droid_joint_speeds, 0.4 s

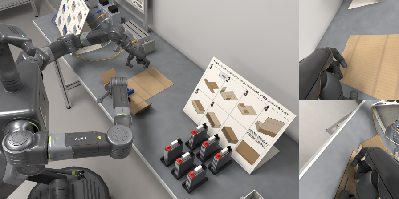R joints 85 6 -89 91 90 -51 -39, 384 173 4, 23 11 -97, -43 90 0, 35, tips 15 13 111, 15 81 112, 6 44 74, -10 40 66, -22 39 59. L joints 56 57 -36 101 68 -77 12, 527 307 66, -2 -3 -100, -94 34 1, 35, tips 15 -12 111, 15 -81 112, 6 -43 74, -10 -41 66, -21 -40 59. Torso joints 271. Base. Camera 324 -851 1055, 15 67 -72, 97 -23 0

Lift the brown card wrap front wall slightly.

[-0.03, -0.01, -0.02, -0.02, -0.03, 0.02, -0.01, 0.64, 0.000, 0.000, 0.000, 0.000, 0.000, 0.000, 0.000, 0.000, 0.000, 0.000, 0.000, 0.000, 0.000, 0.000, 0.000, 0.26, -0.38, -0.19, -0.45, -0.56, -0.20, 0.52, 0.64, 0.000, 0.000, 0.000, 0.000, 0.000, 0.000, 0.000, 0.000, 0.000, 0.000, 0.000, 0.000, 0.000, 0.000, 0.000, 0.000, 0.000, 0.000, 0.000]
